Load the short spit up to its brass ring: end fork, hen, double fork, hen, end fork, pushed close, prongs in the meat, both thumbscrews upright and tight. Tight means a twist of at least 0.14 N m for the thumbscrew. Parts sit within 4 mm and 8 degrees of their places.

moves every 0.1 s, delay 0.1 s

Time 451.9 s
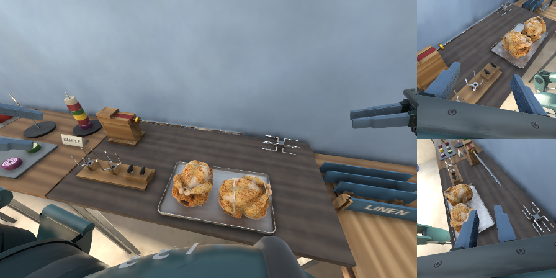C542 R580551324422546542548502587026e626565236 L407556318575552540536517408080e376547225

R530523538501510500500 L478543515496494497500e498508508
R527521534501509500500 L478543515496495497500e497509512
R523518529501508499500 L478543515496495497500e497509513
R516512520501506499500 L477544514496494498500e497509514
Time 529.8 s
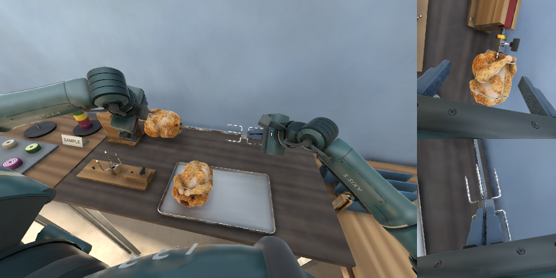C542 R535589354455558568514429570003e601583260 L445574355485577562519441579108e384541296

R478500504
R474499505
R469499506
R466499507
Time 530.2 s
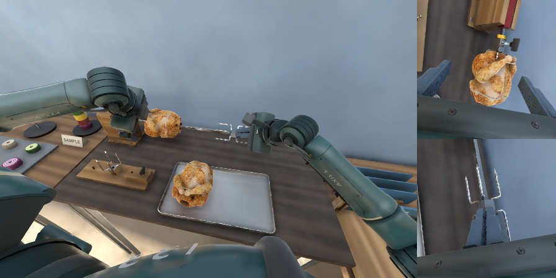C542 R524589357455558568514429570003e595584264 L445574355485577562519441579108e384541296

R464499507
R464499507
R465499507
R465499507
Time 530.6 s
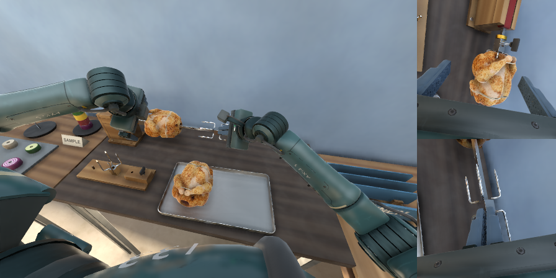C542 R509589360455559568513430570003e584583271 L445574355485577562519441579108e384541296

R464499507
R465499507
R465499507
R466499506
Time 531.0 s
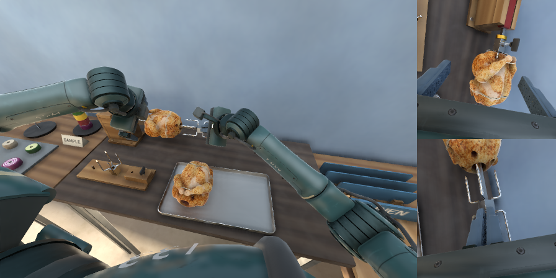C542 R494589363456559568513430570003e572581277 L445574355485577562519441579108e384541296

R469499505
R474499504e483488509
R481499503e491486509
R487499502e495489507
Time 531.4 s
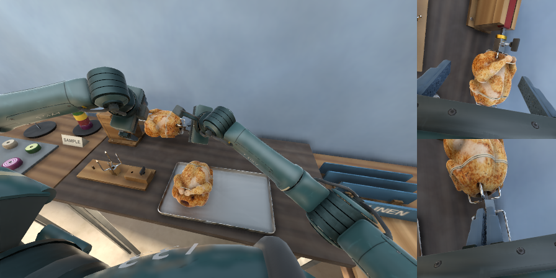C542 R481589365456558568513429569003e562578281 L445574355485577562519441578108e384541296

R492500501e498492504
R495500500e500494503
R496500500e500496502
hold
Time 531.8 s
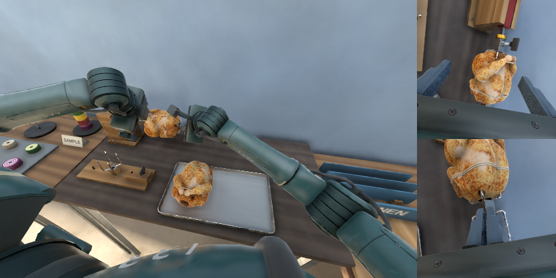C542 R479589366456558568513429569003e561574283 L445574355485577562519441578108e383541296

hold
hold
R500500500500500500500
hold
hold
hold
R500500500
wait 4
R499500500500500500510
R499500500500500500509
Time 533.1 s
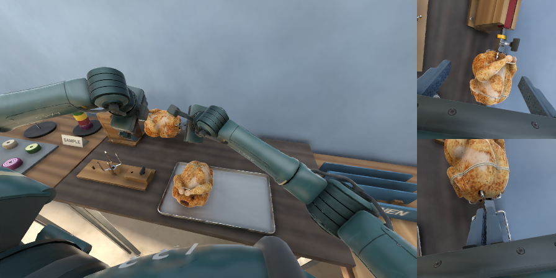C542 R479589366456559568513429569003e561573284 L445574355485577562519441579108e384541296

hold
hold
R502499498500500500508 L501500499499501501500
R504495494 L503500497499502502500
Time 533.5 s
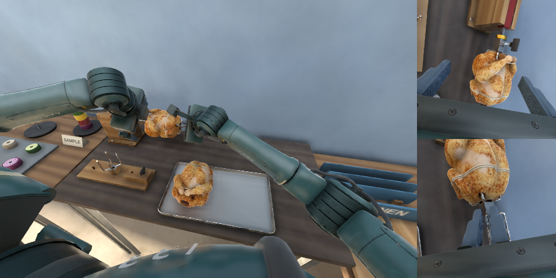C542 R479589366456558568513429569012e561573284 L445574355485577562519441578108e384541296

R509490488 L507499495499505504500
R515484482500500501500 L511500492498508507500
R523482479499500503525 L514500490496510509500
R532482480497501504500 L516500488496512511500
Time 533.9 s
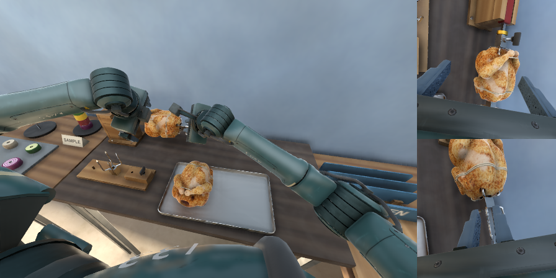C542 R482585361456558568514429569020e566574283 L448574353484578561528444578108e385542298

R541486484495502506500 L516501486496514511500
R548489488494503508500 L516502486495514512500
R552492492493504510500 L517502486495513512500
R554493494493504510500 L518502487495514512500
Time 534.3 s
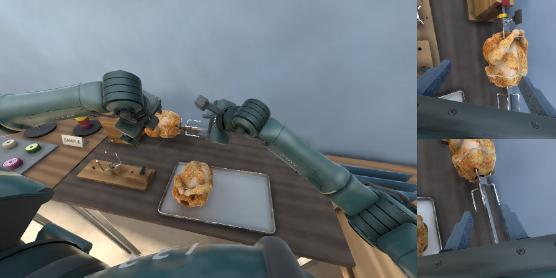C542 R499578354452558566522435573045e582576278 L454575347483579559551456574108e391542304

R554494494493504510500 L517503487495514511500
R553493493493504510500e532505475 L516504486495513511500e518497517
R554493493493504511500 L517504486495513512500e521492518
R554493494493503511500 L517504487495514512500e522489517
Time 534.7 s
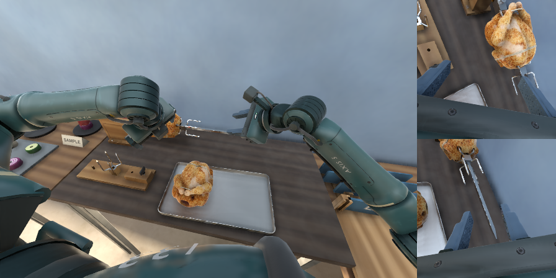C542 R522575351448557563536447577045e597577268 L462576341481580557571471564108e398542312

R554493494493503510500 L517505486495514511500e522489516
R553493494493504510500e515496485 L516506486495513511500e523488515
R553494494493504510500e521498477 L517507486495513511500e525486515
R553495493493504510500e521495478 L517508487495513512500e526486514
